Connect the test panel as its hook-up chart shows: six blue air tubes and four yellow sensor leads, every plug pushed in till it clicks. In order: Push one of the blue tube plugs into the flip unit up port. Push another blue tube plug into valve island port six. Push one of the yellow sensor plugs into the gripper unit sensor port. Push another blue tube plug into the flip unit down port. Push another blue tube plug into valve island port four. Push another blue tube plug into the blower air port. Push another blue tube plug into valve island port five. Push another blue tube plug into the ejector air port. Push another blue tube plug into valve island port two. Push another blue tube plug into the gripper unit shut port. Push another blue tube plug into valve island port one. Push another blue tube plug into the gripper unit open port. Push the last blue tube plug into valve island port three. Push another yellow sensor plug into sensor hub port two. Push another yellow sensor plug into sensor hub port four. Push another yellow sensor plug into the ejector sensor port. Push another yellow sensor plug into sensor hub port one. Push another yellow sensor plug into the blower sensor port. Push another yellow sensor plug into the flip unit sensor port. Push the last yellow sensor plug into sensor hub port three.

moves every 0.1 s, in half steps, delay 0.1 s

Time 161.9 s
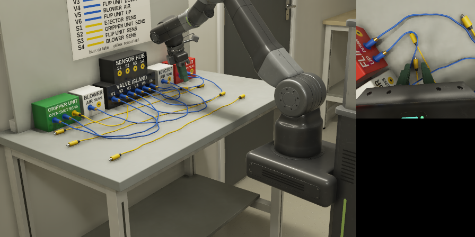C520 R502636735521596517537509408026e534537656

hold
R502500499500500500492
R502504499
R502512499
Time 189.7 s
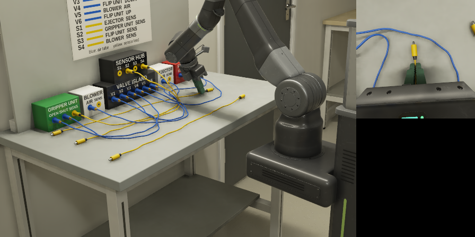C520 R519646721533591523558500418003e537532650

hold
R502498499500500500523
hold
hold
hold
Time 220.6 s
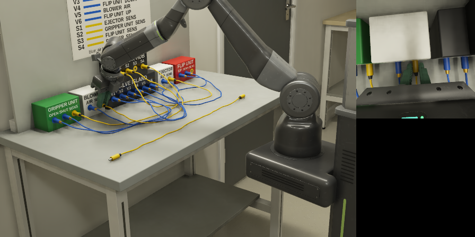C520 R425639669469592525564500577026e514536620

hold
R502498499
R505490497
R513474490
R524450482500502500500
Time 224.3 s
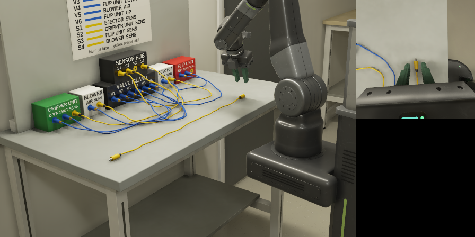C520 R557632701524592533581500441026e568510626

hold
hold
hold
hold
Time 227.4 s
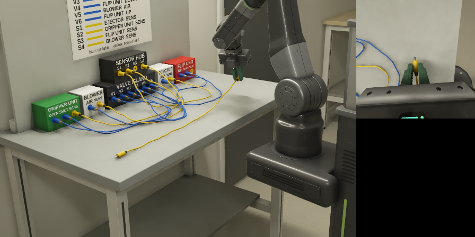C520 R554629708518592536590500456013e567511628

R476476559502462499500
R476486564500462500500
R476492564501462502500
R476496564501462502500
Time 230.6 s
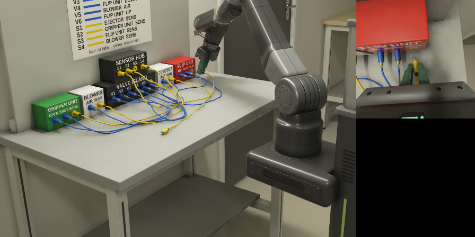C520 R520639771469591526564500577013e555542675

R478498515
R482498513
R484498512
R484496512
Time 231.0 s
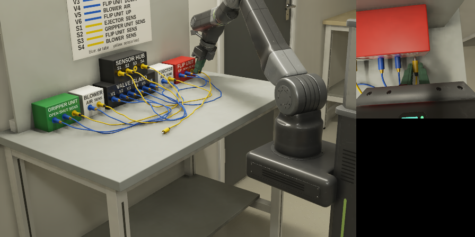C520 R516639774469591525564500577013e553545677

R480498514502500499500
R479498516
R481498515
R489498509
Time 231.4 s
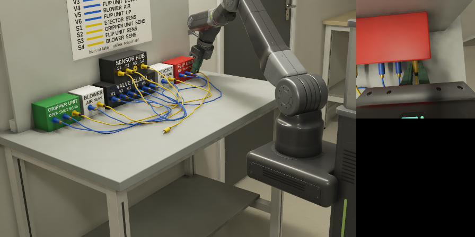C520 R514639776470592524563500577012e551548679

R497498502
R502498496
R504498495
hold
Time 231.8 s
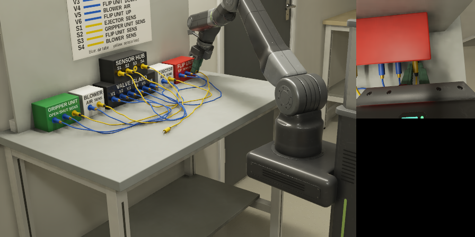C520 R514639776469592525564500577012e552547678

hold
R502498495500500500514
hold
hold
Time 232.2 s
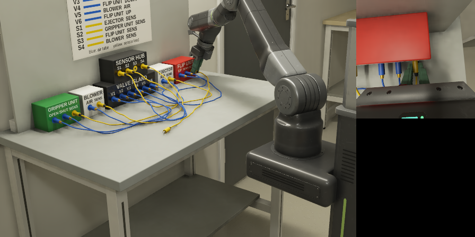C520 R514639776469592526564500577012e552547678

hold
R502498496
hold
R504490495
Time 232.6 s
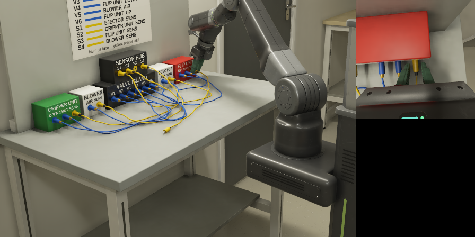C520 R514639776469592526564500577026e552547678

R512474489
R520450479
R532428471500498500500
R536416461500492500500
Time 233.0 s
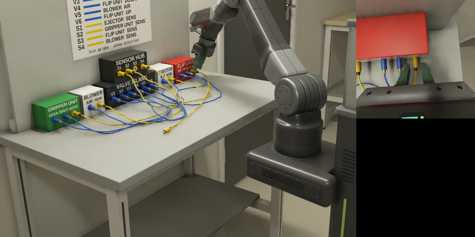C520 R517634774469592526564500577026e554543675

R535412453500486500500
R528416440500480500500
R520426426500474500500
R508440413499470498500
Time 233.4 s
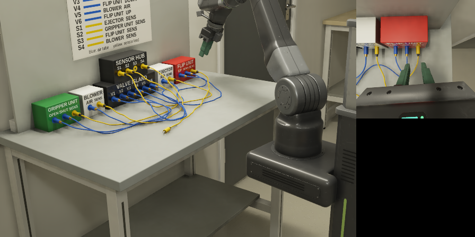C520 R524616764466591523556500583026e561530665

R494454404499468498500
R481472398498466501500
R475486395498466501500
R469494393500468500500
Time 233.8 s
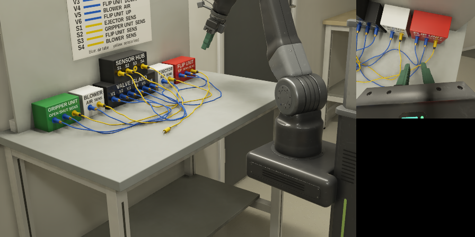C520 R523606745462591515535500594026e565520651

R465498393500468500500
R466498395497468499500
R469498396499468498500
R469498396500468500500
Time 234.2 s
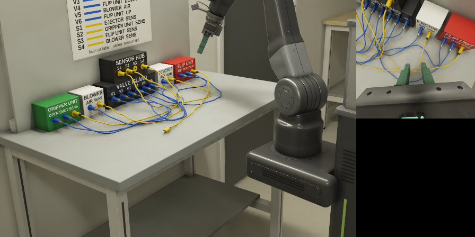C520 R517606723460591505512500599026e567514638

R468498394498468501500
R467498397498468501500
R467498397500468500500
R469498396500468500500
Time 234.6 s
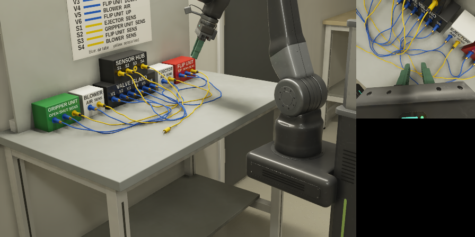C520 R510606700460591496489500599026e568510627

R469498396498468501500
R467500397498468501500
R467500397500468500500
R469498396500468500500
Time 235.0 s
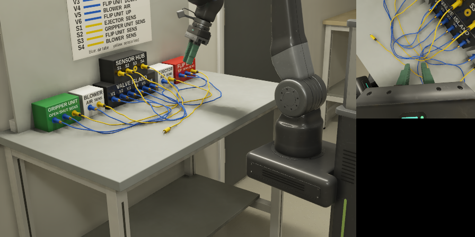C520 R502606678462591486465500594026e570508617

R470498398498468501500
R468498399498468501500
R468500399498468501500
R468500399500468500500
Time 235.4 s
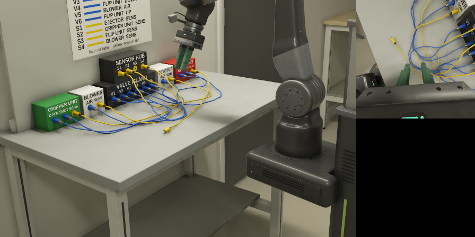C520 R496606656466591478444500583026e572507611

R468504399500468500500
R469516400498468501500
R472532406498468501500
R475554420498470501500
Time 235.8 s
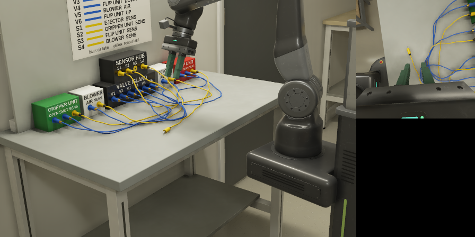C520 R489607634473592471426500567026e572507607

R481576437498472501500
R486590460500478500500
R493594479500486500500
R500582491498492501500
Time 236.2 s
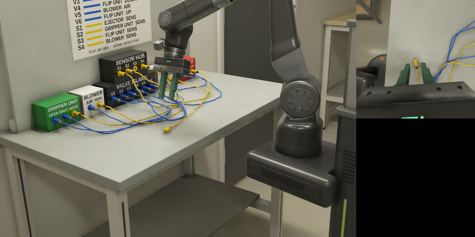C520 R484622620479592466414500551026e560509608

R502560499
R503534501
R503514501
hold
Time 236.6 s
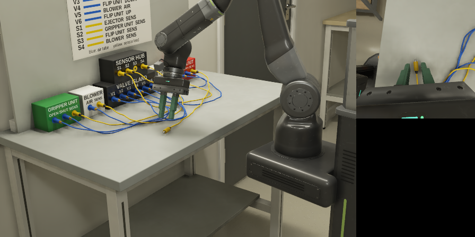C520 R484636619480591464412500548026e550512611

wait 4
R501498502
hold
hold
hold
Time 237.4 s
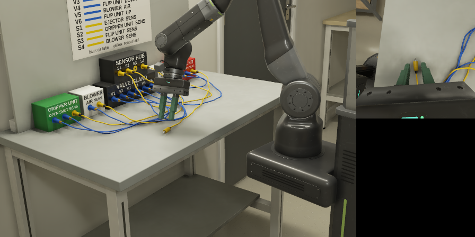C520 R484636619480591464412500548026e550512611

R504518500
R504536500500498500500
R503542501
R502538499
R502526499
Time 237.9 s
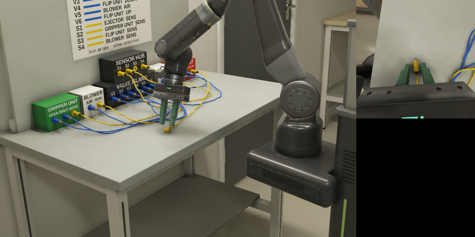C520 R484643619481591464412500547026e545515612

R502512499
R501504502
hold
R503500501500500500474
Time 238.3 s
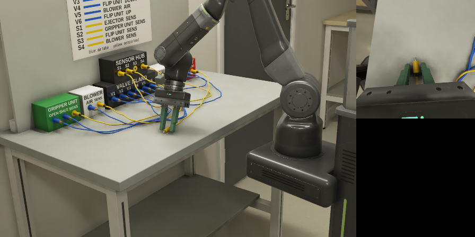C520 R484646619481591464412500547026e542516613

hold
hold
hold
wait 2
R500496500
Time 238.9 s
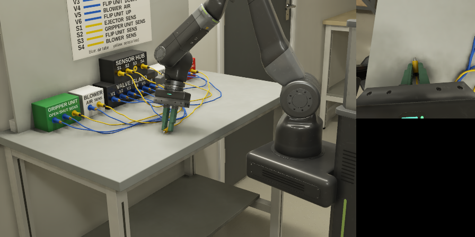C520 R484646619481591464412500547012e542516613

R502480499
R502456499500502500500
R502426499500508500500
R501406502500516500500
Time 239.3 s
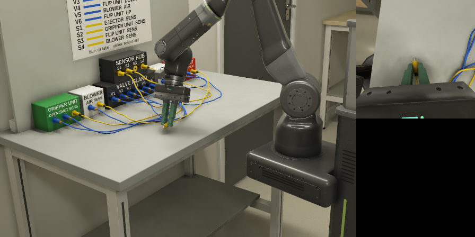C520 R484640619480591464412500548012e545514612

R502406503500526500500
R502416508500534500500
R498424517500538500500
R498430529500538500500
